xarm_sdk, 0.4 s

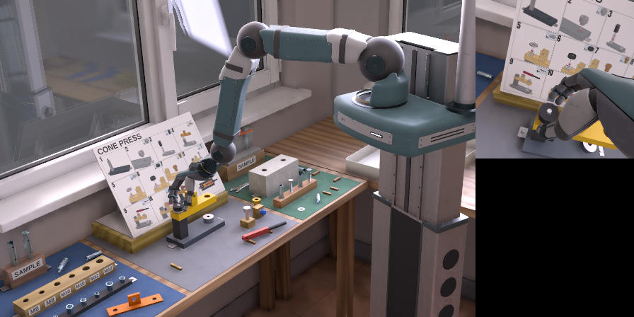R 440 -472 134, 41 5 -91, 12 -99 0, 49, tips 15 15 124, 24 79 125, 6 78 125. Base. Camera 1152 1265 1070, -43 -81 -39, -87 49 -5
arm.set_servo_cartesian([440.3, -471.8, 134.5, -180.0, -24.6, 6.8])
arm.set_gripper_position(431)
arm.move_thumb(14.9, 14.9, 124.3)
arm.move_index(24.1, 78.7, 125.2)
arm.move_middle(6.2, 78.4, 125.2)
base.move(0.0, 0.0, 0.0)

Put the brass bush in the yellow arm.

arm.set_servo_cartesian([421.4, -475.4, 179.1, -180.4, -23.1, 7.0])
arm.move_thumb(15.1, 14.9, 124.5)
arm.move_index(24.0, 78.7, 125.3)
arm.move_middle(6.2, 78.3, 125.3)
base.move(-0.1, 0.0, 0.0)
